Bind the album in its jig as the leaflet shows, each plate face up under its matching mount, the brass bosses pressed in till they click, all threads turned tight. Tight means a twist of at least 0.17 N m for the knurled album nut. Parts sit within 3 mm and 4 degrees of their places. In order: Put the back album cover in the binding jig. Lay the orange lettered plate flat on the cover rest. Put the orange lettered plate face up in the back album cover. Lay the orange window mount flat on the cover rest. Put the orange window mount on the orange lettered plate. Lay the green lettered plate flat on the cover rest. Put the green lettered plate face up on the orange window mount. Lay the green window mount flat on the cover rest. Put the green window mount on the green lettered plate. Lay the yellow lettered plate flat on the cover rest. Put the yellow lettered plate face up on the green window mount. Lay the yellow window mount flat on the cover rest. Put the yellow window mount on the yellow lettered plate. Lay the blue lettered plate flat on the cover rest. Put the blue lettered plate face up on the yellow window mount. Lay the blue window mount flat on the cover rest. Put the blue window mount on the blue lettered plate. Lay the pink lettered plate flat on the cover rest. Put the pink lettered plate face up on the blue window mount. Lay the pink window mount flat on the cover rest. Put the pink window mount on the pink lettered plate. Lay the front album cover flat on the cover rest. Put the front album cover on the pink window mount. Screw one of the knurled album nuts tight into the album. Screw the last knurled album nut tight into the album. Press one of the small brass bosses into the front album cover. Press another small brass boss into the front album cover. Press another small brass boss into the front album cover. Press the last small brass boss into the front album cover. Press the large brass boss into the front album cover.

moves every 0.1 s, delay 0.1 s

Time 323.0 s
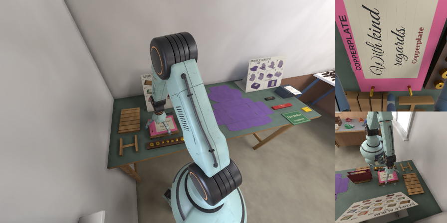C550 R487671363500600498474499403142t500401635i586549635m414549636e506532324 E457550

R500474500i499500500
R500482500
R500493500
hold
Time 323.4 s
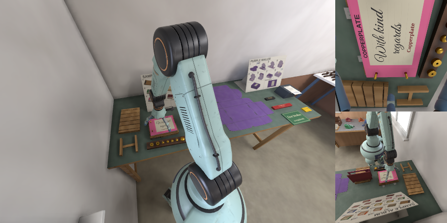C550 R486662363500600499474499403142t500401636i585549635m414549636e508528320 E457550

hold
R501498501t500503502m502499502
R505491502500505499500t500514509i491495508m512494509
R511483504500512499500t500514509
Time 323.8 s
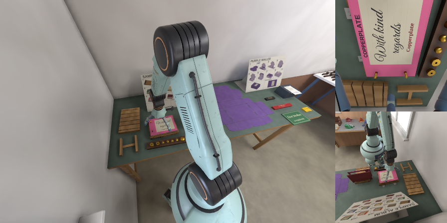C550 R487661363500600499473499404142t500402637i585549635m415549637e509527319 E457550

R518473506500520499500t500513507i491495507m512493508
R523465508500526499500t500509503i489494506m512493504
R526462509501530499500t500507502i490494505m511494503
R529461510501533499500i491495503m510494501
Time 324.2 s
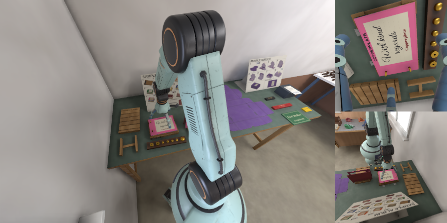C550 R494650365501600499448499415142t500418646i575543644m428541646e515522314 E457550

R531463510500534499500t500503500i488493501m511494500
R532464509500535500500t500504500i489494500m510494500
R534468508501537500500t500510500i490494500m510494500
R536472507500539499500t500510500i490494500m510494500
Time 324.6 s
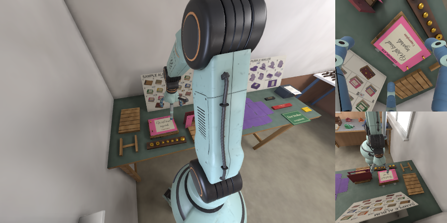C550 R509631370500600500409500460123t500425647i559534647m444533647e525514303 E457550

R536478505500539499500t500509500i490494500m510494500
R536483504500540498500t500508500i490494500m510494500
R536489503500539497500t500508500i490494500m510494500
R537493502500540496500t500509500i490494500m510494500
